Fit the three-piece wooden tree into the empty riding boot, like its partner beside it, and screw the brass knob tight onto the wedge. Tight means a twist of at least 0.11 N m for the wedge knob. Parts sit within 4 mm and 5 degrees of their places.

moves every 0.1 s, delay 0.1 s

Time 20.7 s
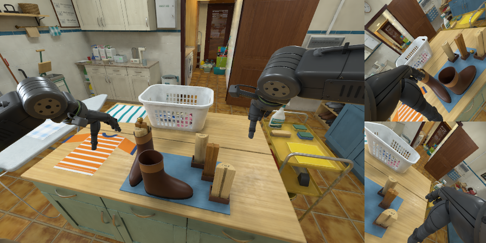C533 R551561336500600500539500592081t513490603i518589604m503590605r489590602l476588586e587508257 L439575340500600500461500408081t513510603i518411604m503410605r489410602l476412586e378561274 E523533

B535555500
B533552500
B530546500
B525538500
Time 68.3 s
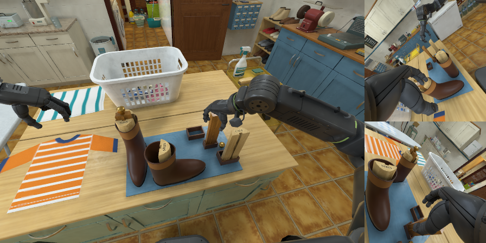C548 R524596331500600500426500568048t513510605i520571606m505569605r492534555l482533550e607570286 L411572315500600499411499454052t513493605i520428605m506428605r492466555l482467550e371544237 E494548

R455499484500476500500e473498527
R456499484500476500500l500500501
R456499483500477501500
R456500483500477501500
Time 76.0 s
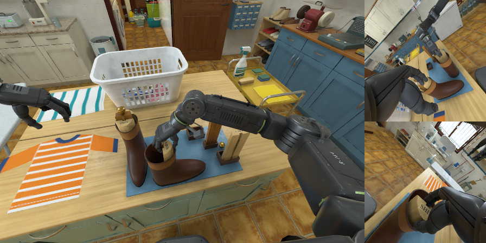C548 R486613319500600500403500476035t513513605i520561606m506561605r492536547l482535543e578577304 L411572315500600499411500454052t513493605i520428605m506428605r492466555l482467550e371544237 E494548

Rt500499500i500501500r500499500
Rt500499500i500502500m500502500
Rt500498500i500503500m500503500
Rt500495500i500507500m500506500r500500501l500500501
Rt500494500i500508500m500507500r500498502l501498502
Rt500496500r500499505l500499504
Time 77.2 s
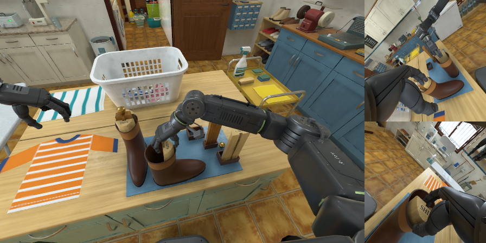C548 R486613319500600500403500476050t513508605i520571606m506570605r492534554l482533548e578577304 L411572315500600499411500454052t513493605i520428605m506428605r492466555l482467550e371544237 E494548

R501493499l500500501
R501486499l501500502
R502480498
R502475499
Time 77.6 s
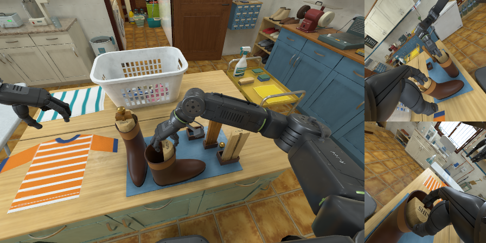C548 R486609319500600500403500476050t513508605i520571606m506570605r492534555l482533549e578575305 L411572315500600499411500454052t513493605i520428605m506428605r492466555l482467550e371544237 E494548

R505466500500502500500
R510460502500506500500t500497500i500503500m500504500e511474504
R525469507500516500500t500496500i500504500m500505500e527475496
R541483511500525500500e542482485
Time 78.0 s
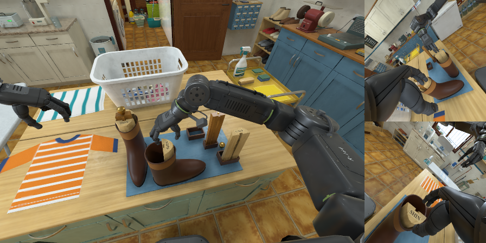C548 R489597320500600500401500483055t512506605i520573606m506573605r492534555l482533550e582568305 L411572315500600499411500454052t513493605i520428605m506428605r492466555l482467550e371544237 E494548

R552495515500531500500e549491476
R556500516500533501500
R555501516500534500500
R554502516500534500500
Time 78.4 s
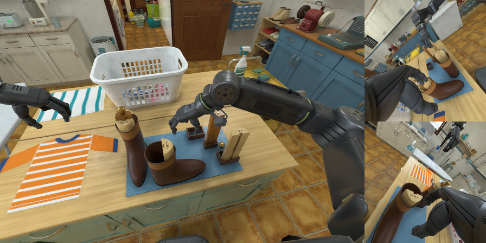C548 R507596326499600500403499522058t512504605i520574606m506575605r492534555l482533550e599565296 L411572315500600499411500454052t513493605i520428605m506428605r492466555l482467550e371544237 E494548

R553502516500534499500
R554502517500534500500
R554501517500534500500
R555501516500534500500
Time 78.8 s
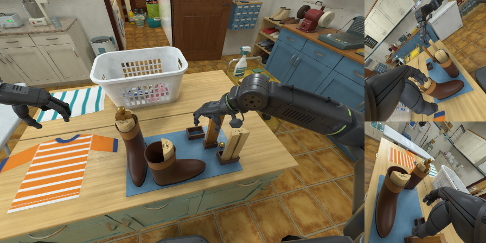C548 R526597332499600500420499560058t512504605i520574606m506575605r492534555l482533550e611563284 L411572315500600499411500454052t513493605i520428605m506428605r492466555l482467550e371544237 E494548

R555501516500533499500
R554501516500533499500
R554502516500534499500
R552504516500533499500
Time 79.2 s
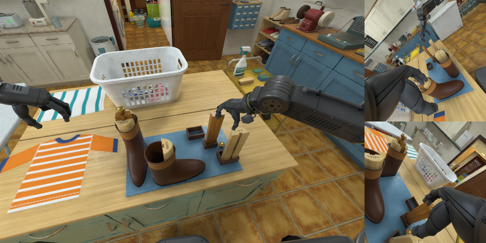C548 R545598338499600500450500587058t512504605i520574606m506575605r492534555l482533550e618560274 L411572315500600499411500454052t513493605i520428605m506428605r492466555l482467550e371544237 E494548

R544515513501528499500
R533527510501521499500
R519532505500512499500
R508528502
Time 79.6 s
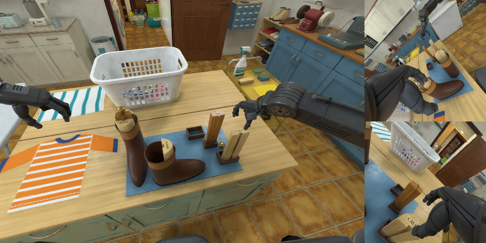C548 R558605342500600500477500597058t512504605i520574606m506575605r492534555l482533550e620561270 L411572315500600499411500454052t513493605i520428605m506428605r492466555l482467550e371544237 E494548

R502517499e499500502
Re500498501
hold
hold
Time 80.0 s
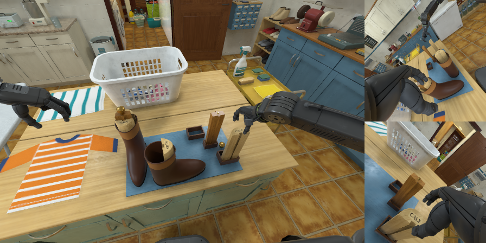C548 R558609342500600500478500598058t512504605i520574606m506575605r492534555l482533550e621561269 L411572315500600499411500454052t513493605i520428605m506428605r492466555l482467550e371544237 E494548

hold
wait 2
R499500500
hold
hold
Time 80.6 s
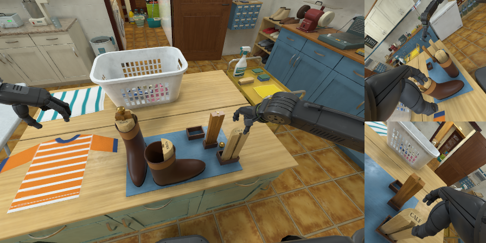C548 R558609342500600500478500597058t512504605i520574606m506575605r492534555l482533550e620561270 L411572315500600499411500454052t513493605i520428605m506428605r492466555l482467550e371544237 E494548

hold
R500506499
R501512499t500503500i500499500m500497500
R501519499t500505500i500497500m500495500
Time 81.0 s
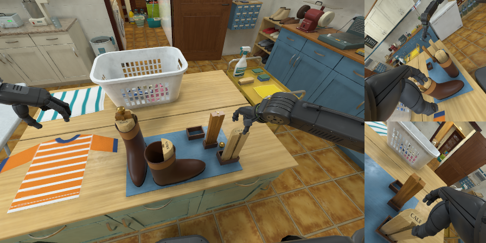C548 R558611343500600500478500597058t512504605i520574606m506574605r492534555l482533550e620561270 L411572315500600499411500454052t513493605i520428605m506428605r492466555l482467550e371544237 E494548

R501521499
R500521499t500504500i500497500m500495500
R500518498t500504500i500496500m500495500
R500511498t500504500m500495500
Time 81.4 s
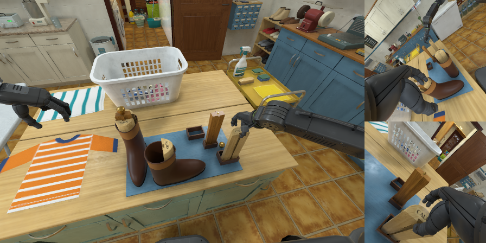C548 R558619343500600500478500597047t513510605i520570606m506568605r492534555l482533550e620564270 L411572315500600499411500454052t513493605i520428605m506428605r492466555l482467550e371544237 E494548

Rt500504500i500496500m500495500
Rt500504500i500495500m500495500
Rt500504500i500495500m500495500
Rt500504500i500495500m500495500
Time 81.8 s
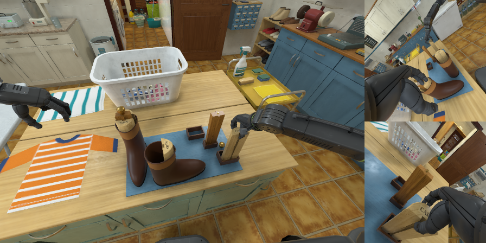C548 R558620342500600500478500598037t512514605i520565606m506562605r492534555l482533550e620564270 L411572315500600499411500454052t513493605i520428605m506428605r492466555l482467550e371544237 E494548

Rt500504500i500494500m500495500
Rt500499500i500494500m500495500
Ri500494500m500501500
Ri500493500
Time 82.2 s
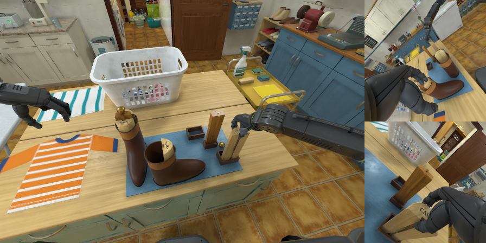C548 R558620342500600500478500597032t512514605i520558606m506558606r492534555l482533550e620564270 L411572315500600499411500454052t513493605i520428605m506428605r492466555l482467550e371544237 E494548

Ri500493500m500502500
Rt501507499i499497499m500496499
Rt501516497i499494497m499491497r500500498l500500499
Rt502523495i498491496m499489496l500500498
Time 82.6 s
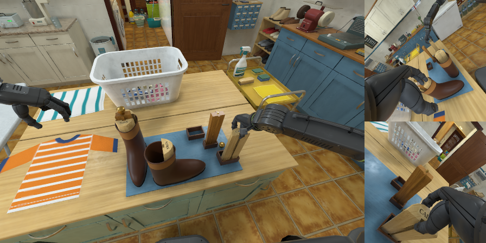C548 R558620342500600500478500598029t512515604i520556606m505557605r492534555l482533550e620564270 L411572315500600499411500454052t513493605i520428605m506428605r492466555l482467550e371544237 E494548

R500498499t502521495i498488496m499491497r500500497
R500491499t502521495i498487496m500490497l500500498
R500481499r500500498l501500498
R501464499r500500498
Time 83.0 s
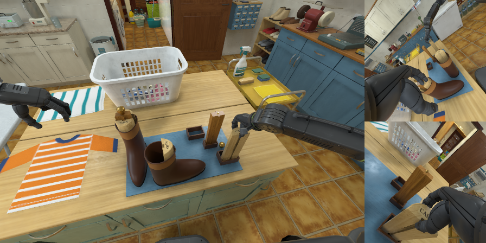C548 R558618342500600500478500597027t512516604i520555605m505555605r492534552l482533547e620563270 L411572315500600499411499454052t513493605i520428605m506428605r492466555l482467550e371544237 E494548

R501449499r500500498l500500498
R500437499501497500500
R500433499500495500500r500500498l500500498 L500499498
R500431499500491500500
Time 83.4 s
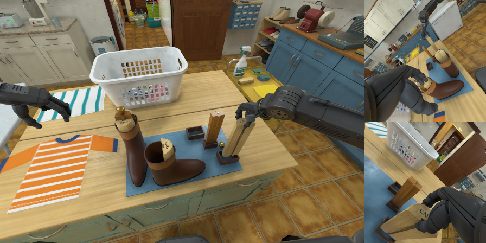C548 R558599343500600500475500597027t512515604i520555605m505555605r492533550l482533545e621558269 L411572315500600499411500454052t513493605i520428605m506428605r492466555l482467550e371544237 E494548

R500430499500489501500
R500430499500486501500i499489497r500501499l500501499
R500430498500484500500e496482511
R500430498500479500500e494478513 Le500500501
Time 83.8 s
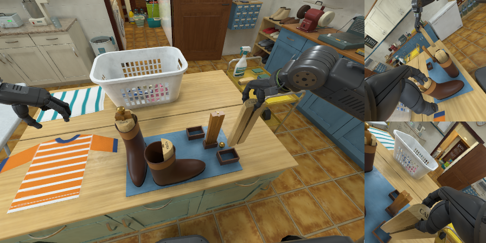C548 R558575343500600500461500592027t512516604i520555605m505555605r492534548l482534544e620553271 L411572315500600499411499454052t513493605i520428605m506428605r492466555l482467550e371544237 E494548

R498432498500475500500e492473514 Le500501501
R492438496500471500500r499501499l500501499e489472517
R483448493500470500500e487472518
R466466488500472500500e485475519 Le501496501
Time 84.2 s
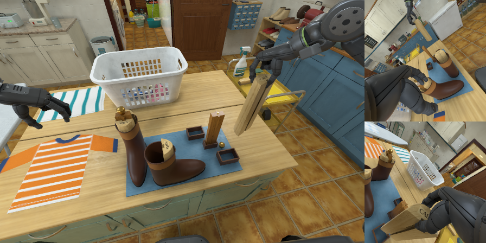C548 R556556342500600500437500578027t512516604i520555606m505555605r492535548l482535543e618546275 L411572315500600499411499454052t513493605i520428605m506428605r492466555l482467550e371544237 E494548

R450483483500475500500e484477519
R439495480500477500500e482475519
R435499478500478500500e479474520
R435500478500479501500e475477523
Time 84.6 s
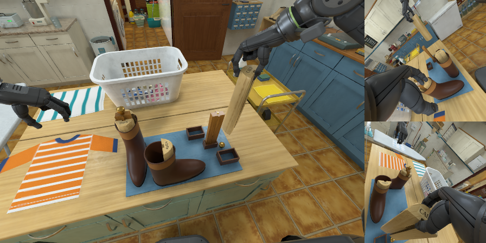C548 R539550337500600500416500555027t512516604i520555606m505555605r491535547l482535543e613537281 L411572315500600499411499454052t513493605i520428605m506428605r492466555l482467550e371543236 E494548

R435500478500479501500e470484528
R436500478500478501500e465489531
R436501478499478501500e461491532
R436500479499478501500e456493532
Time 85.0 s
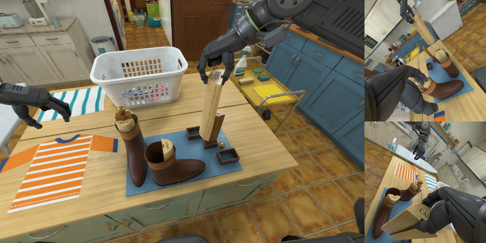C548 R514550329500600500404500527027t512516604i520555606m505555605r491535547l482535543e600529293 L411572315500600499411499454052t513493605i520428605m506428605r492466555l482467550e371543236 E494548

R435500478500478501500e452493531
R435500478500478501500e447495530
R436500478500478501500e445497527
R438500479500479501500e443499524
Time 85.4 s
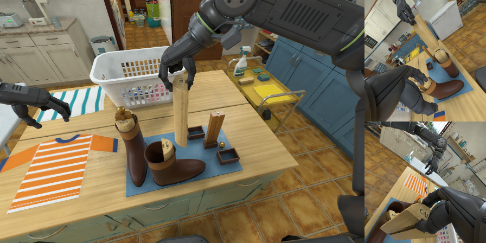C548 R491550322500600500400500501027t512516604i520555606m505555605r491535547l482535543e583527303 L411572315500600499411499454052t513493605i520428605m506428605r492466555l482467550e371543236 E494548

R443500480500481501500e445500519
R455500483500485501500e455500513
R468500487500489501500
R483499493
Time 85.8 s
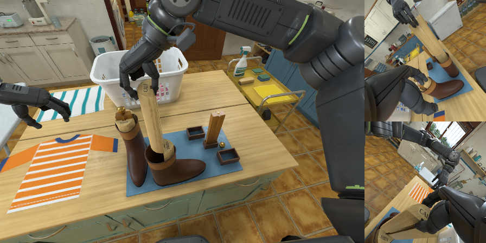C548 R474551316500600500402500481027t512516604i520555606m505555605r491535547l482535543e567526308 L412572315500600499411500454052t513493605i520428605m506428605r492466555l482467550e372543236 E494548

R494499496
hold
hold
hold
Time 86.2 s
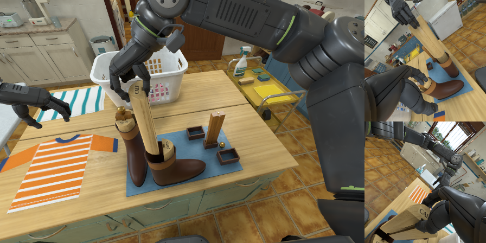C548 R472551316500600500402500479027t512516604i520555606m505555605r491535547l482535543e565527309 L412572315500600499411500454052t513493605i520428605m506428605r492466555l482467550e371543236 E494548

hold
hold
R502498498
hold
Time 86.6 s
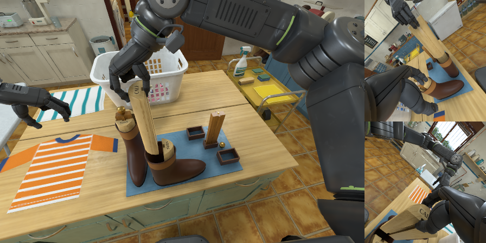C548 R472551316500600500402500479027t512516604i520555606m505555605r491535547l482535543e565527309 L412572315500600499411500454052t513493605i520428605m506428605r492466555l482467550e371543236 E494548

hold
R501504496501498499500
R500512495
R500523495501498499500
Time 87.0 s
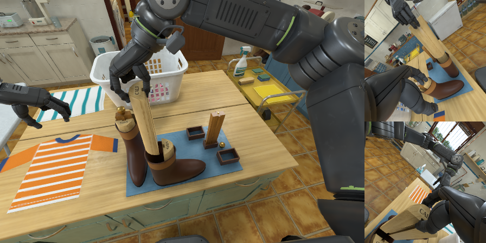C548 R472553315500600500403501477027t512516604i520555606m505555605r491535547l482535543e565527309 L411572315500600499411500454052t513493605i520428605m506428605r492466555l482467550e371543236 E494548

R501531497
R502536498
R502539498e502518504
R502543498e502520504
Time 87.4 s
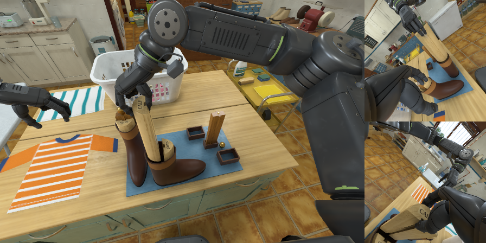C548 R472563315501600501403501477027t512516604i520555606m505555605r491535547l482535543e566532310 L412572315500600499411500454052t513493605i520428605m506428605r492466555l482467550e371543236 E494548

R502549498e501522504
R501553498e501526504
R501554499e501525503
R502554498
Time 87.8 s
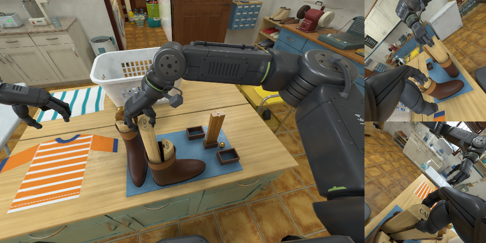C548 R472584315501600501403501477027t512516604i520555606m505555605r491535547l482535543e567542312 L411572315500600499411500454052t513493605i520428605m506428605r492466555l482467550e371543236 E494548

R502553498
R502547498
R502540498
R501533498
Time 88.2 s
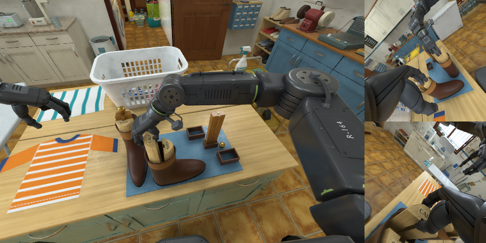C548 R472599315501600500403501477027t512516604i520555606m505555605r491535547l482535543e567549312 L412572315500600499411500454052t513493605i520428605m506428605r492466555l482467550e371543236 E494548

R501528498e498513500
R501521499
R502514499
R502510499
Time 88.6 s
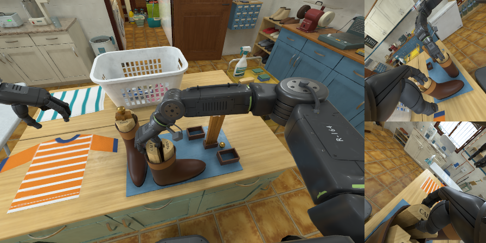C548 R472610315501600501403501477027t512516604i520555606m505555605r491535547l482535543e567555312 L412572315500600499411500454052t513493605i520428605m506428605r492466555l482467550e371543236 E494548

R501508498
hold
R501501498
hold
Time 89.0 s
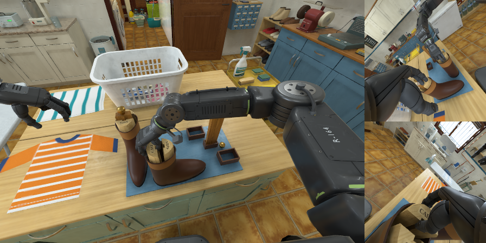C548 R472612315501600501403501477027t512516604i520555606m505555605r491535547l482535543e566556312 L412572315500600499411500454052t513493605i520428605m506428605r492466555l482467550e371543236 E494548

hold
R501500499t501511498i499495498m500495498
Rt501500500i500499500m500499500
R500500499t500499500i500501500m500501500
R499500498t500499500i500502500m500502500
Rt500498500i500502500m500503500
R499498498t500498500i500503500m500503500
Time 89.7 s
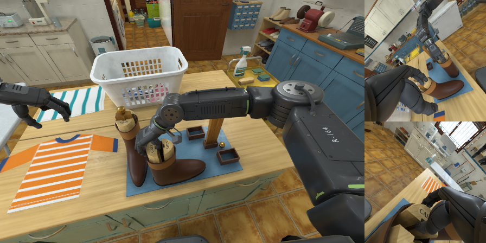C548 R471612315501600501403501477032t511513604i520557606m506557605r491535547l482535543e566556312 L411572315500600499411500454052t513493605i520428605m506428605r492466555l482467550e371543236 E494548

R500492499t501493500i500511500m500510500r500499503l500499503
R501485499t501493500
R501478499t502494500r500498504l501498505
R503473499t501498500r500500505l500500503
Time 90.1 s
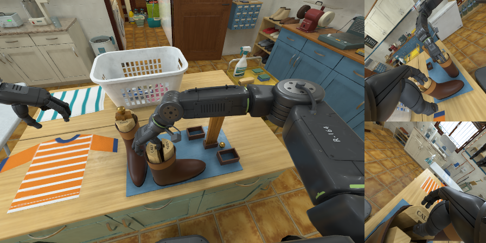C548 R471608315501600501403501477049t512506604i520567606m506567605r491534551l482534546e566555312 L412572315500600499411500454052t513493605i520428605m506428605r492466555l482467550e371543236 E494548

R507466503500504501500t500503500
R515462509499509501500i499502500m500502500l500500501e517478497 Le500500502
R530471518499519501500t500503500r500500502l500500501e531477492
R543485526499527500500
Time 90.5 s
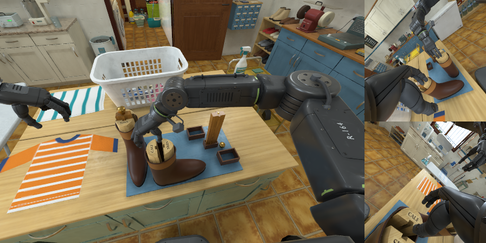C548 R475597318500600500401500487048t513508605i520569606m506569605r491534555l482534548e572548311 L412572315500600499411500454052t513493605i520428605m506428605r492466555l482467550e371544237 E494548

R552497532500533500500l500500501
R555501535500535500500
R555502535500536500500
R554502535500536500500
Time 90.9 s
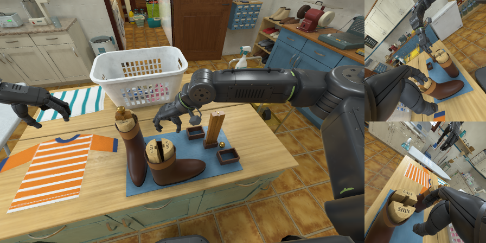C548 R493596330500600500404500527048t513509605i520569606m506569605r491534556l481534549e587545305 L411571315500600500411500454052t513493605i520428605m506428605r492466555l482467550e371544237 E494548

R553501534500535500500
R554501535500535499500e529498481
R554502535500535499500e523496483
R555502535501536499500
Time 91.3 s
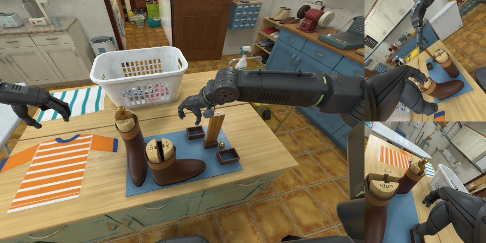C548 R509597341499600499421500561048t513509605i520569606m506569605r491534556l481534549e596545299 L411572315500600499411500454052t513493605i520428605m506428605r492466555l482467550e371544237 E494548

R554502535501536499500
R554501535501536499500
R552503534500534499500
R547505530500531499500
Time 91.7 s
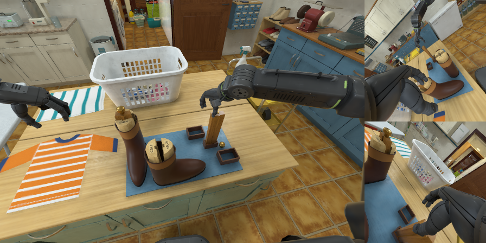C548 R530597355500600500458500591048t513509605i520569606m506569605r491534556l481534549e604544293 L411571315500600499411500454052t513493605i520428605m506428605r492466555l482467550e371543237 E494548

R534511521500522499500
R519515511501513499500
R507513504
R502507501
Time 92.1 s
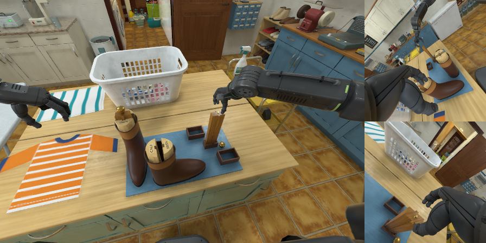C548 R539602360500600500478500597048t513509605i520569606m506569605r491534556l481534549e605547292 L411571315500600499411500454052t513493605i520428605m506428605r492466555l482467550e371543237 E494548

hold
R501500498500500500500
hold
R501500499
R501506499
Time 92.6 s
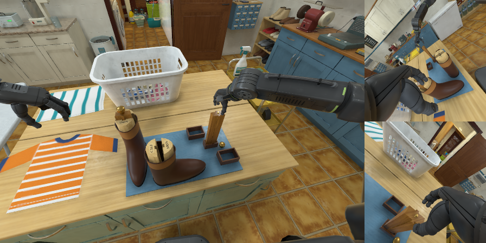C548 R539602360500600500478500598048t513509605i520569606m506569605r491534556l481534549e605547292 L411571315500600499411500454052t513493605i520428605m506428605r492466555l482467550e371543237 E494548

R501512499t500503500i500498500m500497500l501499501e498501502
R501518499t500505500i500496500m500495500
R500521499t500505500i500495500
R500521498t500505500i500495500m500495500
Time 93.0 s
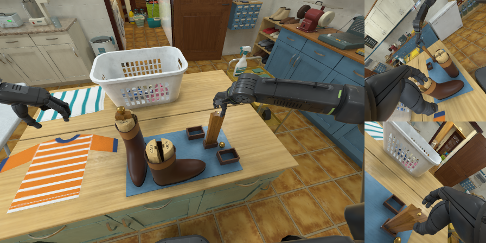C548 R539608361500600500478500598040t513513605i519566606m506565605r491534556l482533550e604549293 L411572315500600499411500454052t513493605i520428605m506428605r492466555l482467550e371544237 E494548

R500518498t500504500i500494500m500495500
R501511499t500504500i500494500m500495500
Rt500504500i500494500m500495500
Rt500499500i500499500m500495500
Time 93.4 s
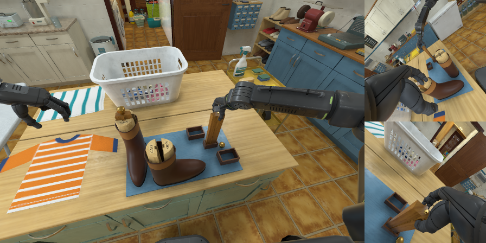C548 R539613360500600500478500598032t513516605i520560606m506560605r491534556l482533550e604551293 L411572315500600499411500454052t513493605i520428605m506428605r492466555l482467550e371544237 E494548

Rt500507499i500496499m500498499r500500499l500500499
Rt501516496i499493498m499496498r500500497l500500498
Rt501520495i499491498m499495498
Rt501515496i499493498l501500498
